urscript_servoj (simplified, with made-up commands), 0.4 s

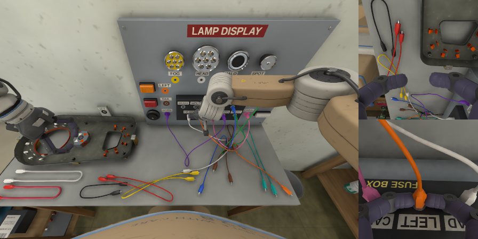R joints 85 7 -103 82 -67 -35 73, 515 -101 968, 54 -1 -84, 2 100 0, 9, tips 0 -11 129, 0 14 130. L joints 122 70 -118 119 -72 20 -33, 322 351 1070, 4 -29 -95, 99 12 0, 26, tips 0 22 130, 0 -21 130. Torso joints 604. Base. Head 0 50. Camera 90 2 1469, 64 0 -77, 0 -100 0
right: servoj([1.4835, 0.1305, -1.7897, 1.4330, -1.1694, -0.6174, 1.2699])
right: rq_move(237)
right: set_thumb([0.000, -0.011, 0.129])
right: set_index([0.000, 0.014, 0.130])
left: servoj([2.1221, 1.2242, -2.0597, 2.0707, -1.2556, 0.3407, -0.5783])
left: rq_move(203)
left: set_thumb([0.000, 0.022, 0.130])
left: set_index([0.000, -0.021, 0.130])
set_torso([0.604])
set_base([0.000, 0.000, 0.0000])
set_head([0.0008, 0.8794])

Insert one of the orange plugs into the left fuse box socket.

right: servoj([1.4882, 0.1240, -1.7895, 1.3803, -1.1411, -0.6022, 1.2259])
right: rq_move(255)
right: set_thumb([0.000, 0.005, 0.117])
right: set_index([0.000, -0.014, 0.111])
left: servoj([2.1181, 1.2184, -2.0612, 2.0616, -1.2523, 0.3418, -0.5818])
